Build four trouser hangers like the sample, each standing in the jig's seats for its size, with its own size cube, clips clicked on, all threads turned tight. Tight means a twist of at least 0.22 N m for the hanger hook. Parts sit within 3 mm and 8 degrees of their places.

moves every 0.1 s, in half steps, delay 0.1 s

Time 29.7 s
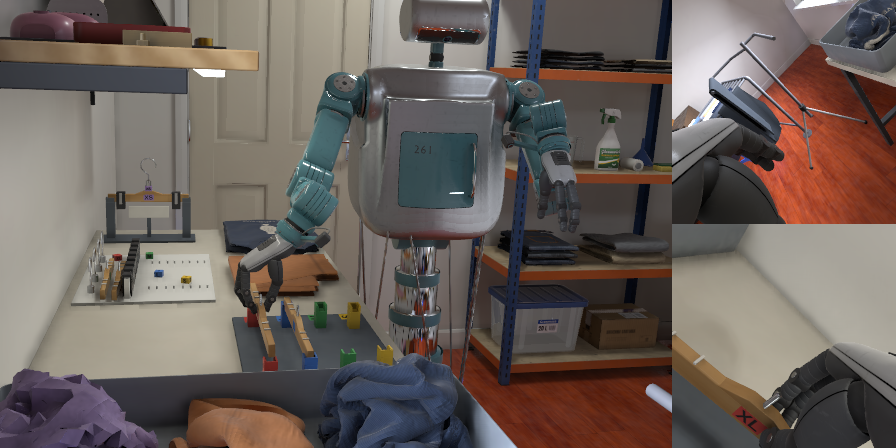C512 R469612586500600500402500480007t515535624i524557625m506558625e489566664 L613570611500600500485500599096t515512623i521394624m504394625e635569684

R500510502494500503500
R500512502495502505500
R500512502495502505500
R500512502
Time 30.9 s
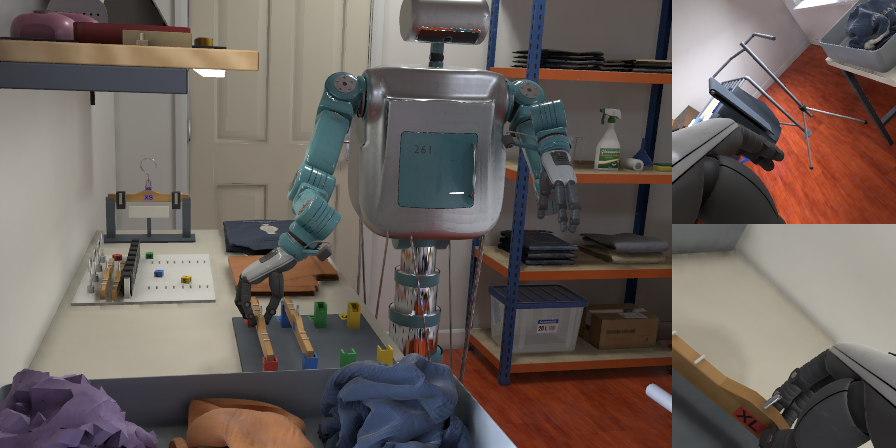C512 R469618586497600496402497481007t516535624i524557625m506558625e490568666 L613570611500600500485500599096t515512623i521394624m504394625e635569684

Rt500505499i499497499m500498499
Rt500501500i500499500m500499500
Rt500499500i500501500m500501500
Rt500499500i500502500m500502500
Rt500498500i500503500m500503500
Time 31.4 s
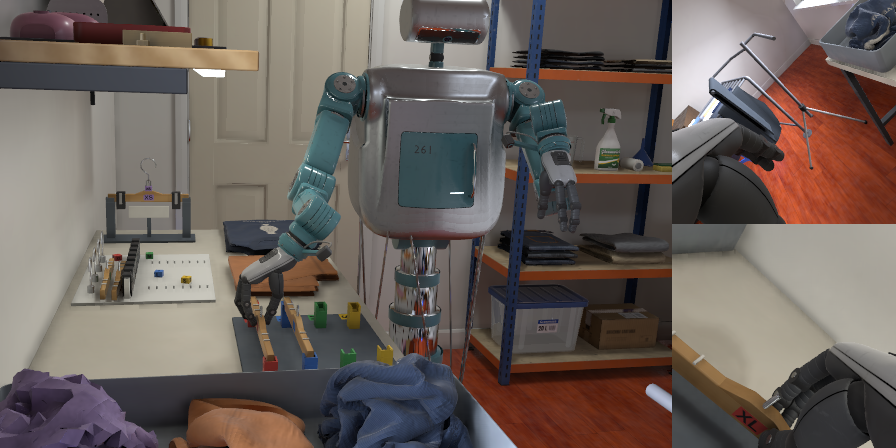C512 R469619586497600496402497481010t515533624i524558625m507558625e490568666 L613570611500600500485500599096t515512623i521394624m504394625e635569684

Rt500498500i500503500m500503500
Rt500494500i500507500m500506500
Rt500496500
Rt500497500m500504500
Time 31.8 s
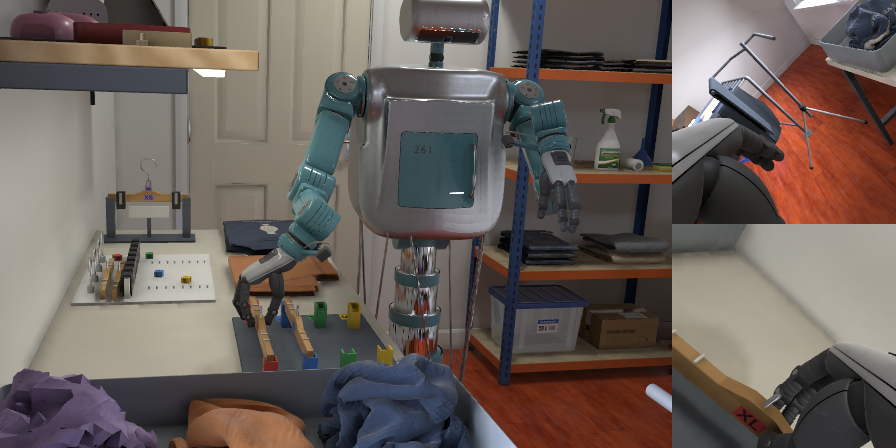C512 R469619586497600496402497481019t515529624i524563625m507563625e490568666 L613570611500600500485500599096t515512623i521394624m504394625e635569684

hold
R502488500
R502462500e486494500
R500438502
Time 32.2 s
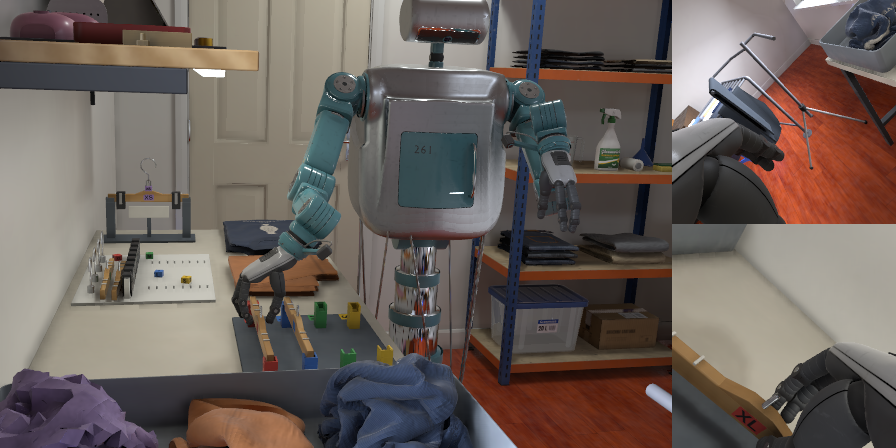C512 R469617586497600496402497481023t515528624i524566625m507566625e490568666 L613570611500600500485500599096t515512623i521394624m504394625e635569684

R500426502
R500440502
R500468500
hold
